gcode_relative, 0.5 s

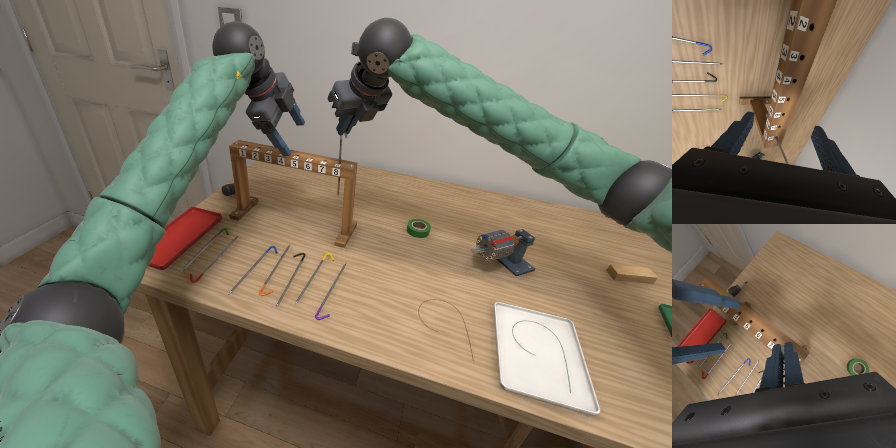R 931 31 288, 54 13 -83, 25 -97 1, 4. L 969 138 263, 23 -46 -85, 75 -47 46, 80. Camera 221 248 552, 79 -23 -57, -25 -97 5

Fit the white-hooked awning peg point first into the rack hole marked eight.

T1 G91 G1 X-0.4 Y-0.6 Z-56.7 A0.0 B0.0 C0.0 S0.4
T2 G91 G1 X0.0 Y-0.2 Z0.0
